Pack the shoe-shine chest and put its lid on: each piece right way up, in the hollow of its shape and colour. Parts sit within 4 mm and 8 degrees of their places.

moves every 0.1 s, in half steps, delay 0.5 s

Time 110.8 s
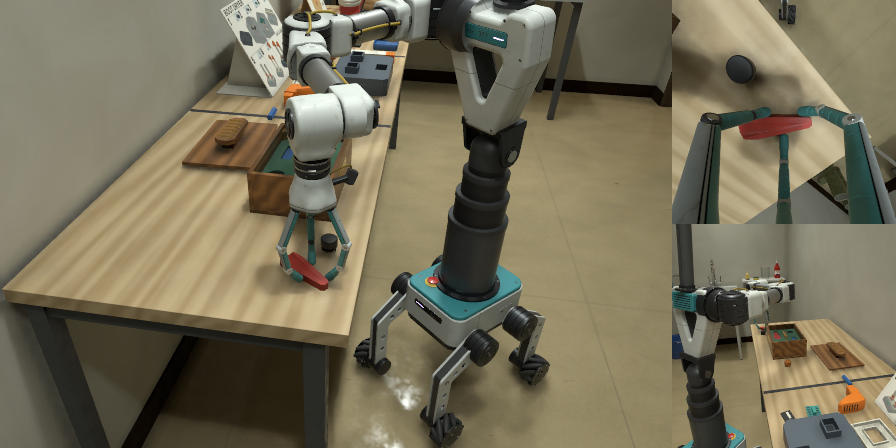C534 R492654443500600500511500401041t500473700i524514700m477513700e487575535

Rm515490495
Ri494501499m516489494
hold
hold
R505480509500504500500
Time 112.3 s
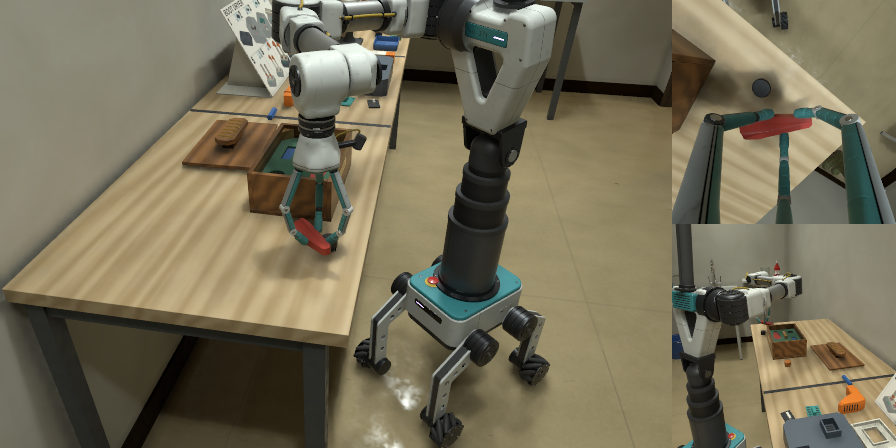C534 R494638453500600499493499400035t500476699i521511698m479512700e481567544

R492480635499548498500e471486633
R497500636499548498500e477500633
R500518631499546498500
R507540612499540498500
R512554588499532498500
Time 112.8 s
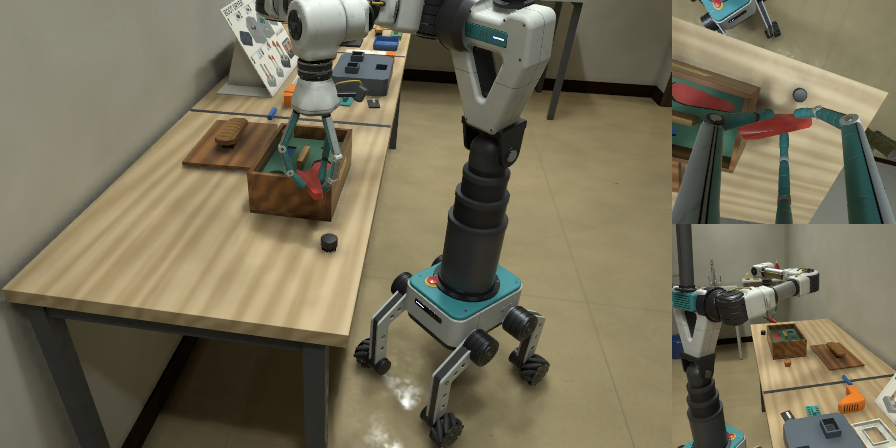C534 R492625478501600496459497409035t500476699i521511698m479512700e471559567

R514554558502522499500
R513544538502514499500
R510526520
hold
hold
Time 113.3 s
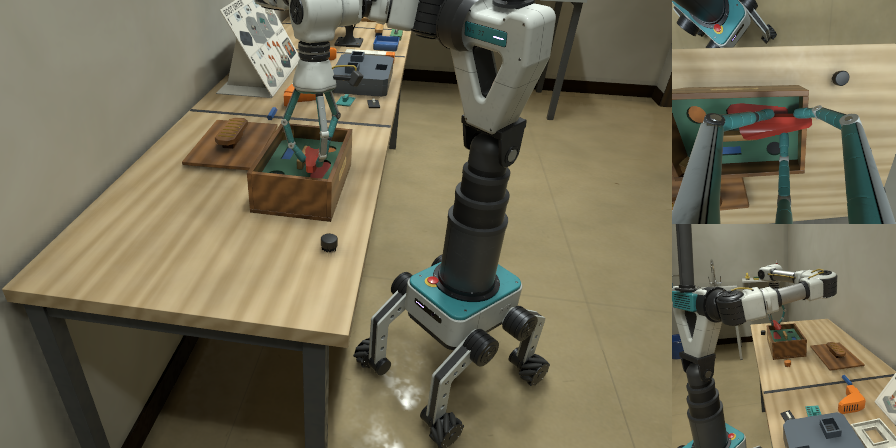C534 R491627504500600494432496427035t500476699i521511698m479512700e466559594

hold
hold
R504500499
R506502498
R506506498
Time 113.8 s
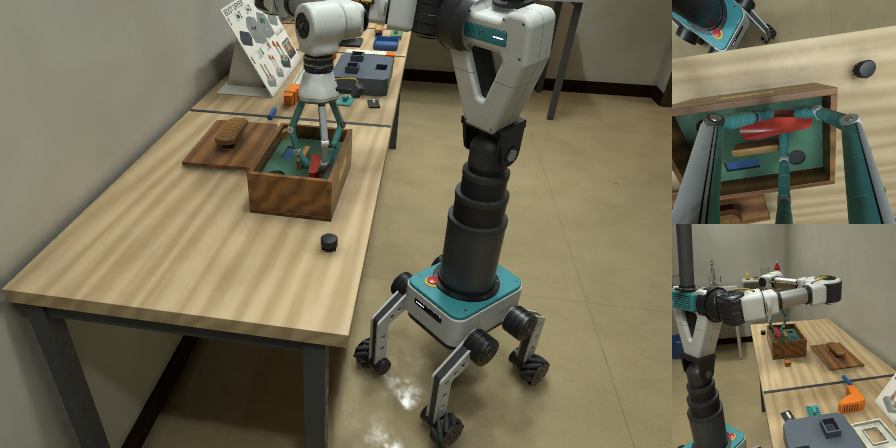C534 R493635511500600494426496432035t500476699i521511698m479512700e465563602

R506510498
R504512499
R504512499
R502508499
hold
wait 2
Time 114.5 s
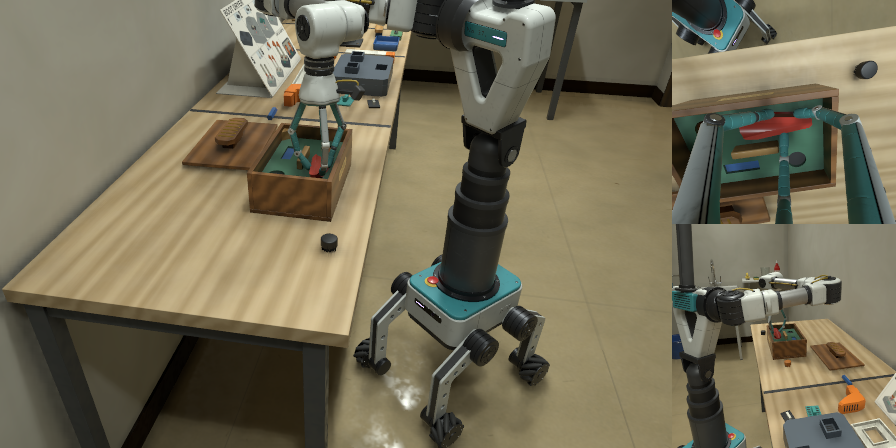C534 R493636511500600495426497432035t500476699i521511698m479512700e465564602

Rt500500501i500500501m501499500
Rt500500501i500500501m501500500
R504498499t500499500i500501500m499500500
Rt500499499i501501499m500500499
Rt500498499i502501499m499500499
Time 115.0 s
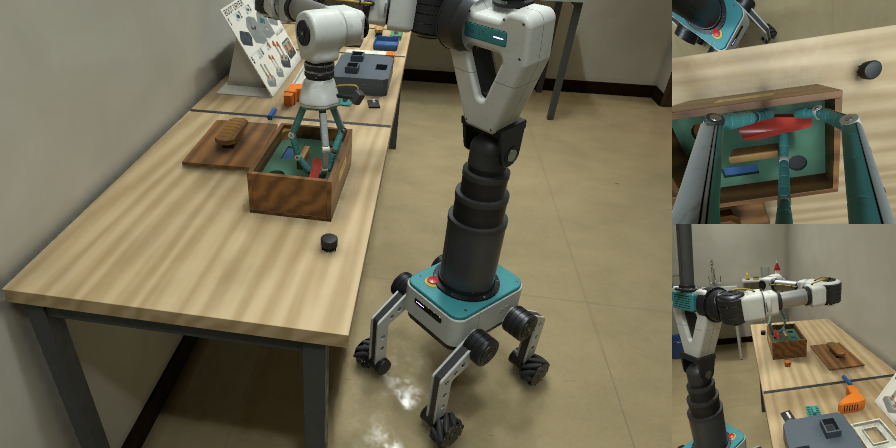C534 R493638511500600495426497432035t500476699i521512698m479512700e465565602

Rt500497500i503502500m499501500
Rt500497500m498501500
Ri500501500
R502498499m498501500
Ri500501500
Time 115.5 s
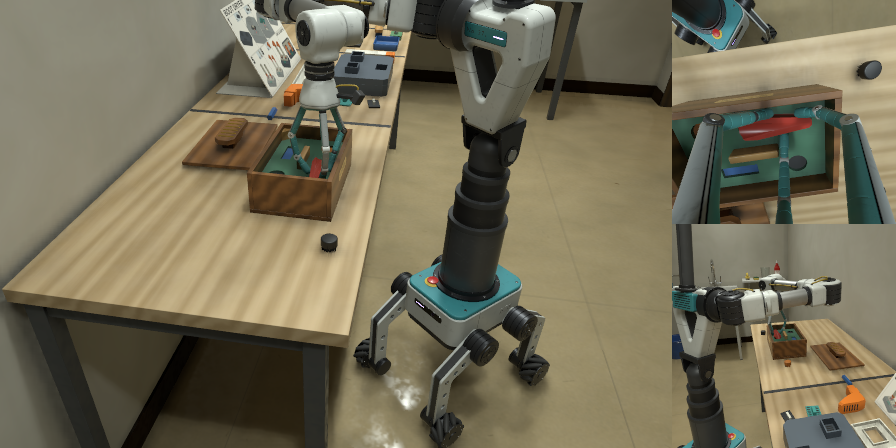C534 R493638511500600495426497432039t500474699i522512699m477514700e465565602

Ri501501501m499500500
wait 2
R502484499
R503470497
R503450481500494500500
R505440457502488499500e503468458
R511442420502476501500e504466420
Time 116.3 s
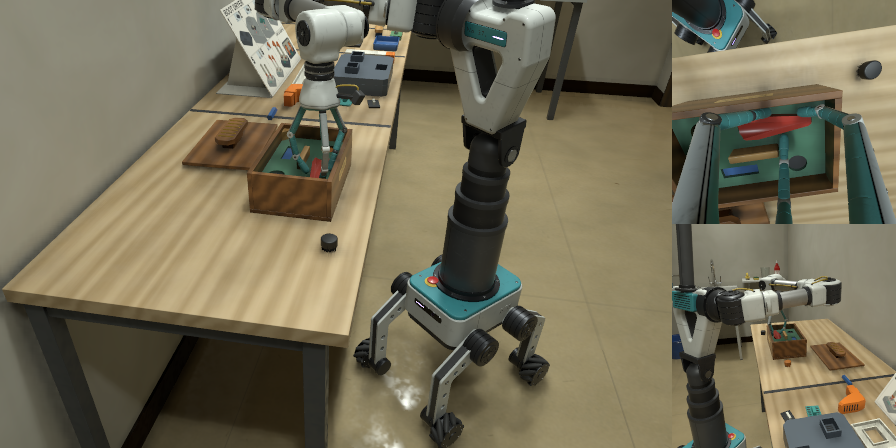C534 R493638511500600495426497432046t500471699i525515700m474515700e465565602

R519454389504468501500e509472385
R525478368504460501500e516486365
R527502361504456501500e523500361
R527528366503456503500
R523550375503458503500
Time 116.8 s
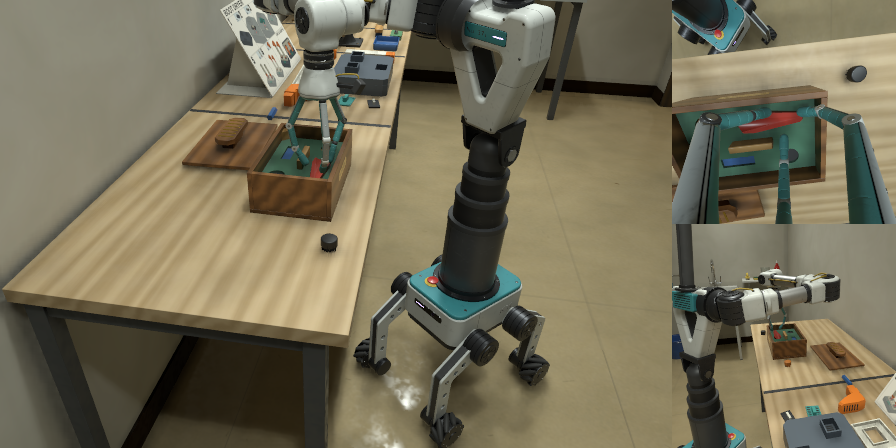C534 R493630507501600495429497429046t500471699i525515700m474515700e465562599

R516566396501462504500
R511572420501468502500
R506564446499478502500
R501550466499488502500
R501528483499494502500
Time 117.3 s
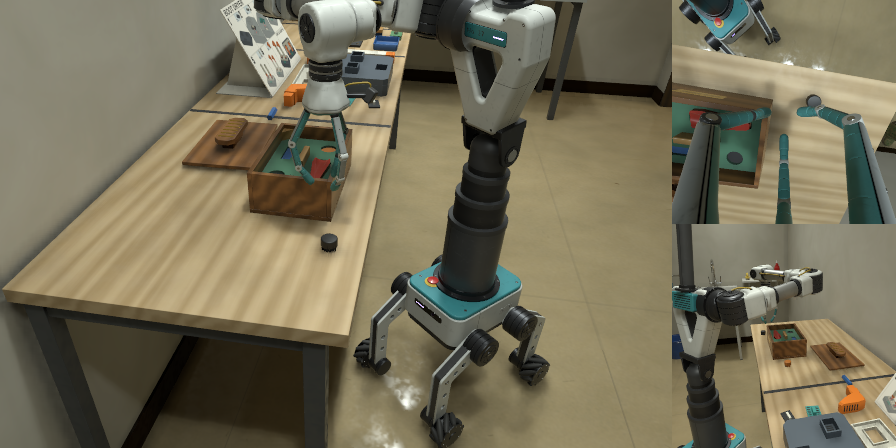C534 R498629481501600499452500412046t500471699i525515700m474515700e469559572

R502512491
hold
R502500499
hold
hold
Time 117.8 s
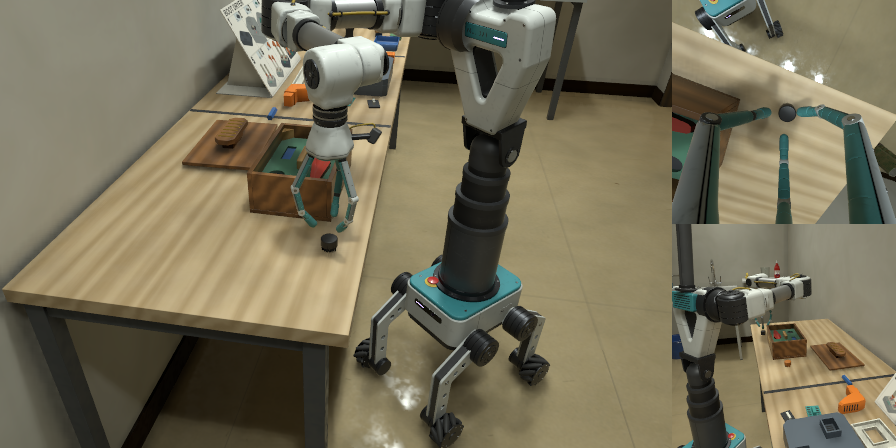C534 R499642467500600500469500405046t500471699i525515700m474515700e475567556

R502512499t500499501i501500500
R502526499
R502536499t500499500
R504534499e500516500
R504528499e500512500
R504520499500500500500
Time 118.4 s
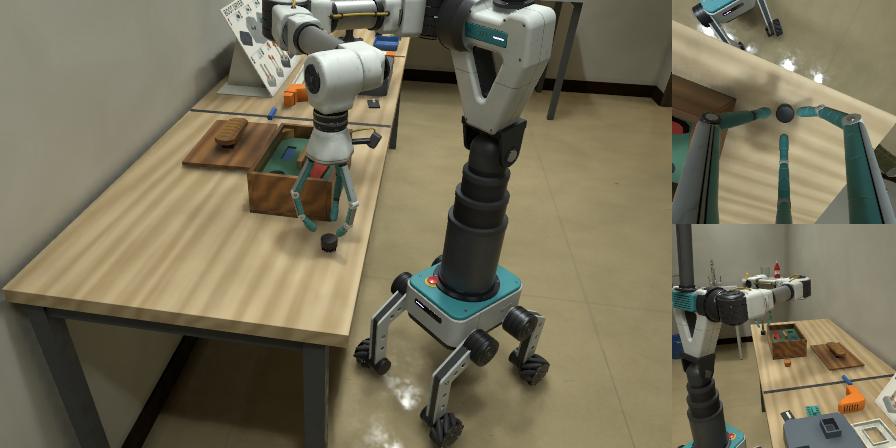C534 R499643466500600500470500405046t500471699i525515700m474515700e475568555

R502512499
hold
hold
hold
Rt500505500i495497500m505497500
